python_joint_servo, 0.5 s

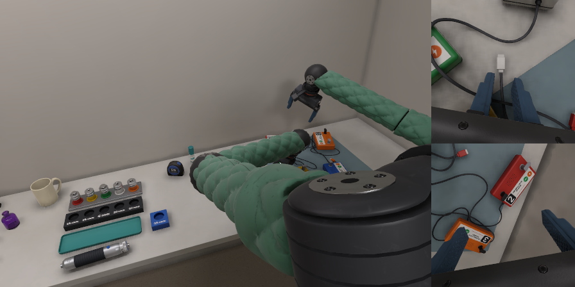R joints 50 25 -40 78 39 -86 87, 998 -223 213, 37 6 -93, 78 52 34, 103. L joints 63 9 -91 68 37 -86 -68, 888 -46 18, 35 35 -87, 71 -71 0, 25. Torso joints 848. Camera -66 406 845, 82 -18 -54, -26 -96 -8
right.servo_j([0.878, 0.438, -0.693, 1.358, 0.682, -1.495, 1.514])
right.gripper.move(0.103)
left.servo_j([1.093, 0.158, -1.582, 1.186, 0.654, -1.495, -1.185])
left.gripper.move(0.025)
torso.move(0.848)

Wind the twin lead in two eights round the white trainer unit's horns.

right.servo_j([0.879, 0.437, -0.693, 1.355, 0.682, -1.495, 1.513])
left.servo_j([1.093, 0.160, -1.581, 1.191, 0.655, -1.496, -1.184])
